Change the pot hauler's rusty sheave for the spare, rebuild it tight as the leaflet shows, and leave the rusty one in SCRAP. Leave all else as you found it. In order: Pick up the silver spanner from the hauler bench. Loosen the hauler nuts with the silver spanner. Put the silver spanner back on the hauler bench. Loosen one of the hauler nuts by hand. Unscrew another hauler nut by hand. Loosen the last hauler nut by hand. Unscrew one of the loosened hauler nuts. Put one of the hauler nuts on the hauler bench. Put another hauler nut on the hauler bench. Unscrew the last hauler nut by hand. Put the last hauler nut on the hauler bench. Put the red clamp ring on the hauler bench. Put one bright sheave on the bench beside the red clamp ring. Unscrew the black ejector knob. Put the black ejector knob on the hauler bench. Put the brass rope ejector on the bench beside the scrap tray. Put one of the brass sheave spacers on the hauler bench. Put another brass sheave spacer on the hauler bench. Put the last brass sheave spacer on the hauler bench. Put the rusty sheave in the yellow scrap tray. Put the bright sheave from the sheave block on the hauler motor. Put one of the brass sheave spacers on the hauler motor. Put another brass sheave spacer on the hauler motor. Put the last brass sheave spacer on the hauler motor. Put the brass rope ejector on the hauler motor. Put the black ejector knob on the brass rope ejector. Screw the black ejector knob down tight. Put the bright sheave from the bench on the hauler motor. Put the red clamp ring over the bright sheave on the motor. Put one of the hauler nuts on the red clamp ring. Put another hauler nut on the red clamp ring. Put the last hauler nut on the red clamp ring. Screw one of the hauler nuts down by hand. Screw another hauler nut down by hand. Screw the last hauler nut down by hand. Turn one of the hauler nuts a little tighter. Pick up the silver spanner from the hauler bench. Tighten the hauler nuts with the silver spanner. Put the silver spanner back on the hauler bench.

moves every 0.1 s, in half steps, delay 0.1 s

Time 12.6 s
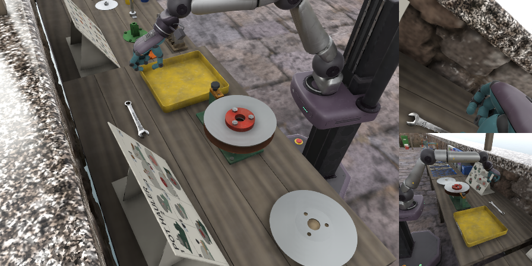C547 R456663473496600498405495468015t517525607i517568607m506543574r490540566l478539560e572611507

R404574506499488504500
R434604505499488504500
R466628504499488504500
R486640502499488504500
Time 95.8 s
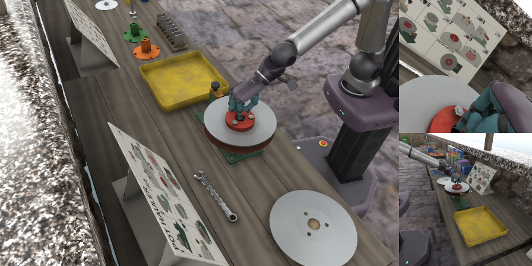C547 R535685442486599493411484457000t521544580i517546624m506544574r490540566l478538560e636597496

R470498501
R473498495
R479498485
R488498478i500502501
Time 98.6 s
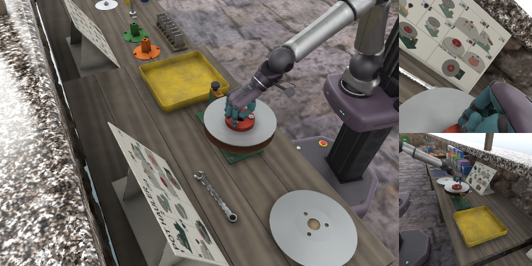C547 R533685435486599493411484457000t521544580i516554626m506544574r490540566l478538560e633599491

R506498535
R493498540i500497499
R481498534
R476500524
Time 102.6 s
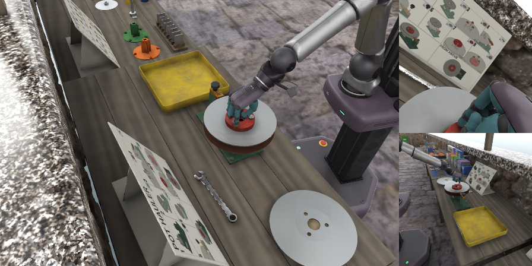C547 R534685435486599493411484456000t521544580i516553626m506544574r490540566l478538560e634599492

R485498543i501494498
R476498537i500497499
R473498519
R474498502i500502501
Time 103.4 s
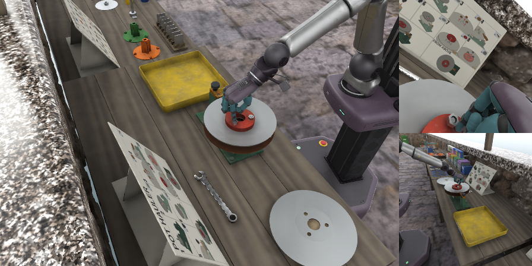C547 R529685441486599493411485457000t521544580i518544623m506544574r490540566l478538560e631599494

R517498467i499504501
R526498473
R534498484i500501500
R532498499
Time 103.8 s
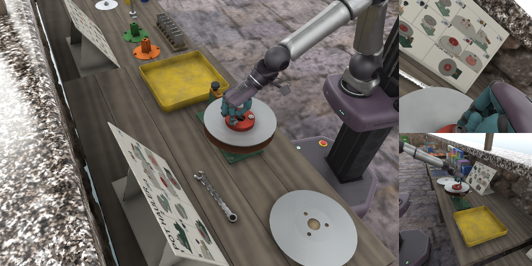C547 R530685435486599493411484457000t521544580i517551625m506544574r490540566l478538560e632599491

R529498513i500499500
R521500525
R512500532i500498499
R499500539i500496499
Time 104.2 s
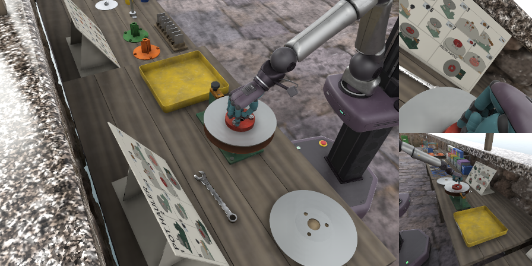C547 R535685435486599493411484456000t521544580i517551626m506544574r490540566l478538560e635598492

R487498541
R476498535i500498499
R473498519i500501500
R474498504
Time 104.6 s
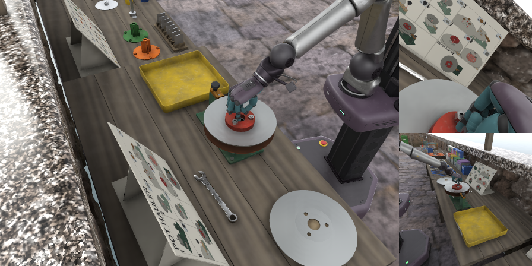C547 R533685441486599493411484457000t521544580i518543623m506544574r490540566l478538560e634598495

R478498492
R487498482
R493496473i499504502
R504498467
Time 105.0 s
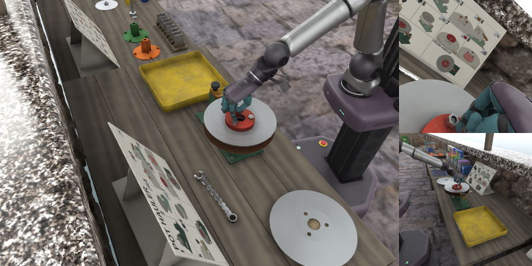C547 R529685441486599493411485457000t521544580i518542622m506544574r490540566l478538560e631599494

R516498465i499504502
R526500473i500501500
R532498484
R533498500
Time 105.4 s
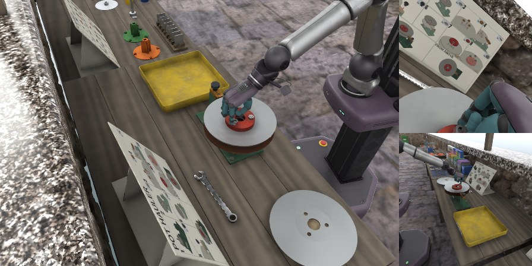C547 R530685435486599493411484457000t521544580i517552626m506544574r490540566l478538560e632599491

R529498513
R521498525
R510498533i499502501
R498498535i499502501
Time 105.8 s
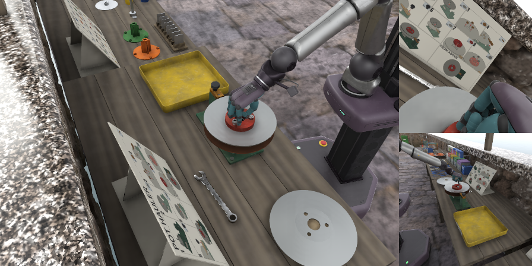C547 R535685436486599493411484457000t521544580i518545624m506544574r490540566l478538560e635598493

R487498533
R480498524i499503501
R474498517
R474498502i499505501
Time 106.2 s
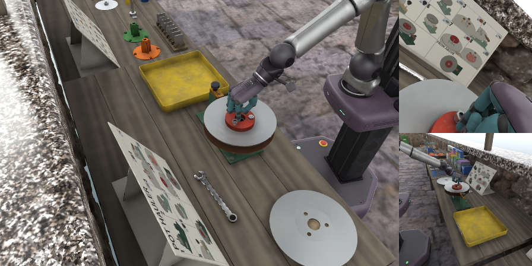C547 R533685441486599493411485457000t521544580i518545624m506544574r490540566l478538560e634598495

R476498492
R486498480i499503501
R494498475i499505501
R505498471
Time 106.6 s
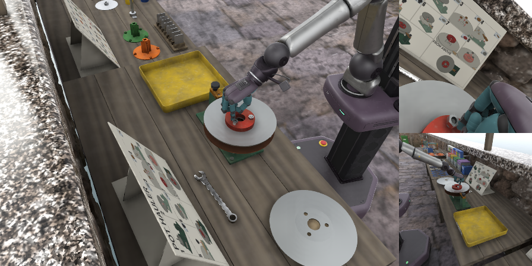C547 R529685440486599493411484457000t521544580i517547624m506544574r490540566l478538560e631599494

R516498473
R525498479
R531498489
R531500503
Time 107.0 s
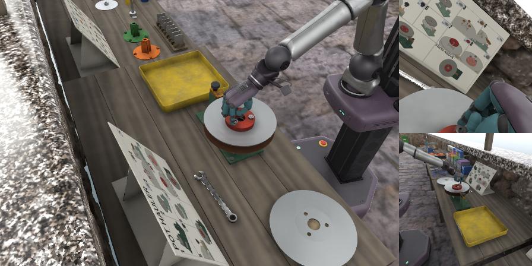C547 R530685436486599493411484457000t521544580i517551625m506544574r490540566l478538560e631600491

R527500514i500499500
R519500525
R512498532i500501500
R510498537i499500500
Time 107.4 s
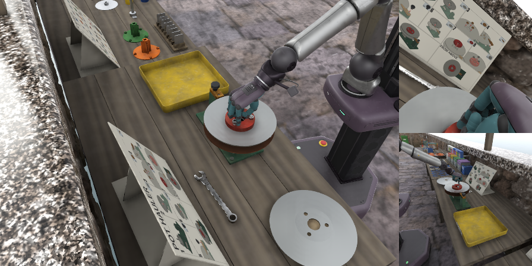C547 R535685436486599493411484456000t521544580i517548624m506544574r490540566l478538560e635598493

R512498536i500501500
R521498537i499502501
R525496538
R528500542i500500501
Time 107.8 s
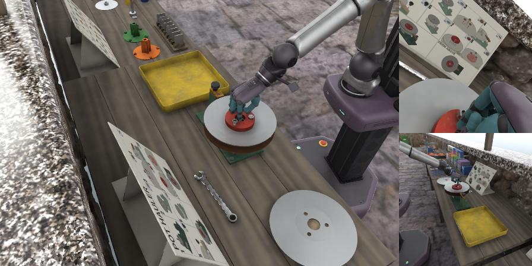C547 R537685441486599493411484457000t521544580i517548625m506544574r490540566l478538560e638597496

R527504540
R522506531
hold
R506500509
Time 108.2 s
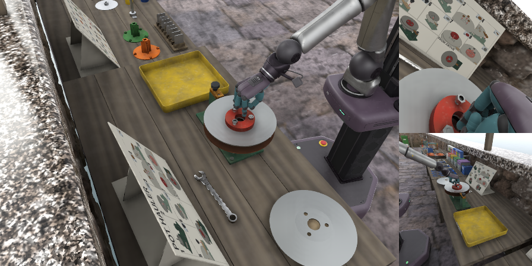C547 R540685446486599493411484457000t521544580i517547624m506544574r490540566l478538560e640596499

hold
hold
hold
R509500494
R516498485
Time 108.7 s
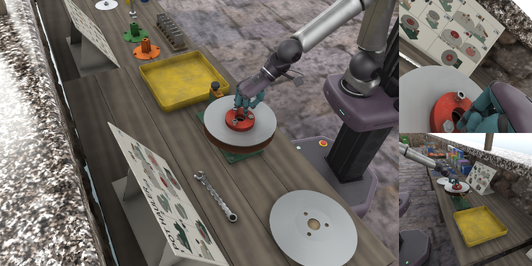C547 R541686447486599493411484457000t521544580i517547624m506544574r490540566l478538560e641595499

R521498478
R522498474
R524498476
R529500479
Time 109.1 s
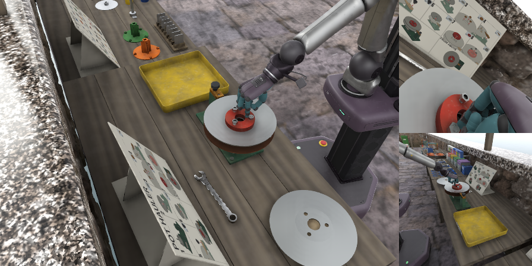C547 R543685445486599493411484457000t521544580i517549625m506544574r490540566l478538560e642595498

R531500491
R531500503i501495498
R525500518i501494498
R519500527
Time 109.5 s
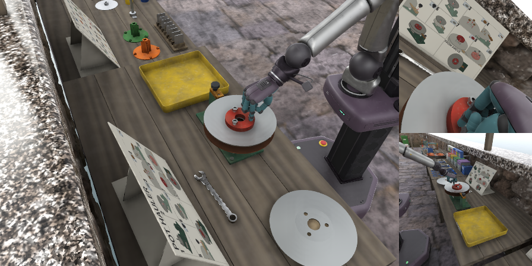C547 R547686442486599493411484457000t521544580i517549625m506544574r490540566l478538560e645595498

R506498534
R494498536i500499500
R483498531
R478498524
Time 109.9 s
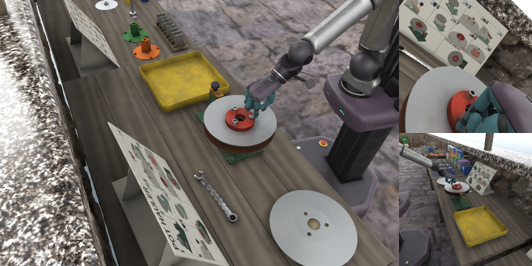C547 R549686446486599493411484457000t521544580i518544623m506544574r490540566l478538560e647594500

R474498513i499503501
R474500500
R480500489i499503501
R488498478
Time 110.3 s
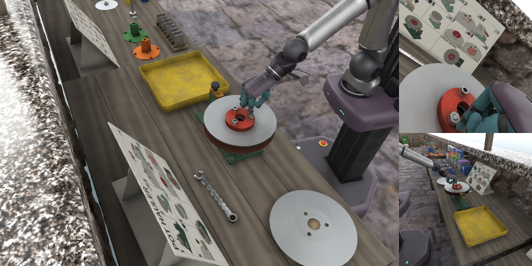C547 R545686448486599493411485457000t521544580i518546624m506544574r490540566l478538560e644595500

R497498472i499504501
R507498468
R519498468
R527498477
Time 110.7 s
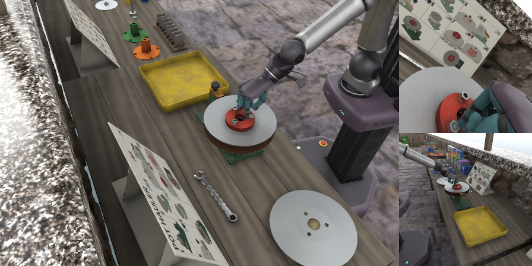C547 R543686444486599493411485457000t521544580i517552625m506544574r490540566l478538560e642595497

R533498490
R531498503i501495499
R527498516i501494498
R519500527i502490497
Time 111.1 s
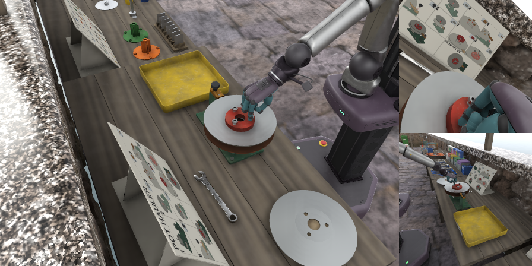C547 R547685442486599493411484457000t521544580i516554626m506544574r490540566l478538560e645595497

R508500535i501491497
R497500541i501491497
R484498537
R476498524i500499500
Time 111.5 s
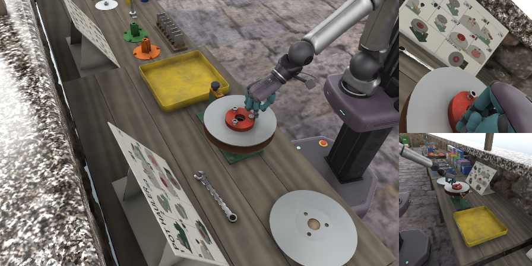C547 R548686446486599493411484457000t521544580i518543623m506544574r490540566l478538560e646594500

R475498510i499503501
R474500500i499504501
R480500487i500502501
R486500478i500502501
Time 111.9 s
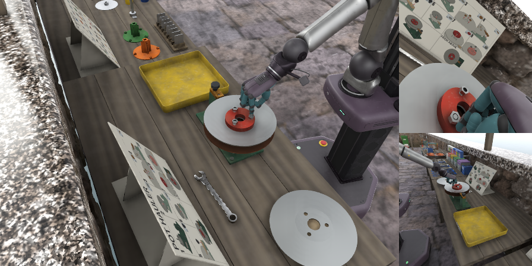C547 R545686448486599493411485457000t521544580i518545623m506544574r490540566l478538560e644595500

R497498472i500502501
R509498468i499504501
R521498470i499503501
R529498479
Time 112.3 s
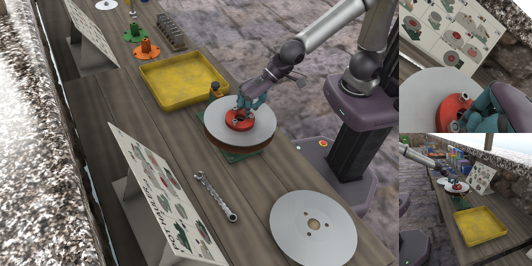C547 R543686444486599493411485457000t521544580i517551625m506544574r490540566l478538560e643595497

R531498491i501496499
R529498503i501494498
R523500518i500496499
R519500527i500496499
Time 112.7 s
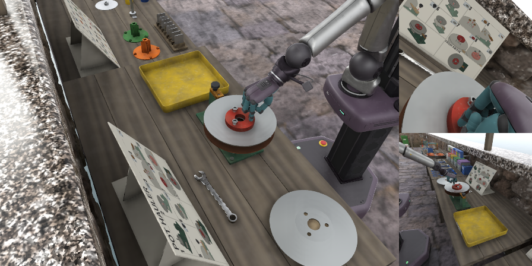C547 R547685442486599493411484457000t521544580i517553626m506544574r490540566l478538560e645595497

R508500535i501493498
R495498541i501491497
R483500542i500493498
R473498531i500499500
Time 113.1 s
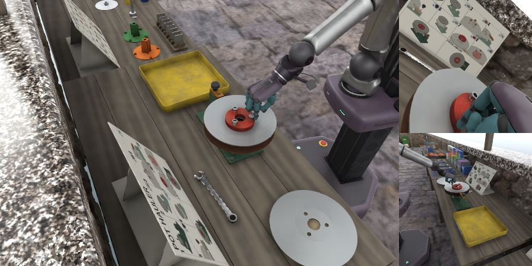C547 R549686444486599493412484456000t521544580i518545624m506544574r490540566l478538560e647594499

R473498511i499502501
R474498500i500502501
R480498487i500502501
R486498478
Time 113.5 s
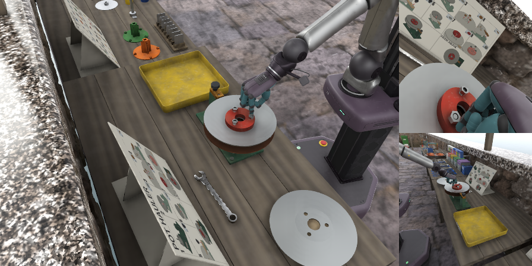C547 R544685448486599493411485457000t521544580i518545624m506544574r490540566l478538560e643595500

R497498472i499502501
R509498468i499503501
R519498470i499502501
R528498477i500499500
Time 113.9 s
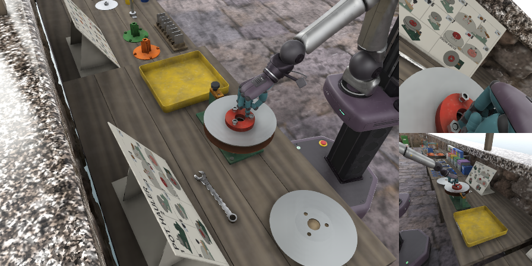C547 R543685444486599493411484457000t521544580i517551625m506544574r490540566l478538560e643595497

R531500491i500497499
R531500503i500496499
R525500518i500496499
R519500527
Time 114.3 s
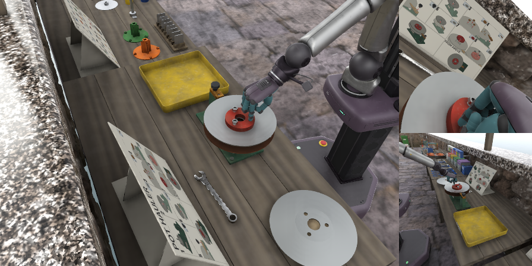C547 R547685442486599493411484457000t521544580i516554626m506544574r490540566l478538560e646595497

R508498535i501494498
R497498541i501493498
R493500540i501490497
hold
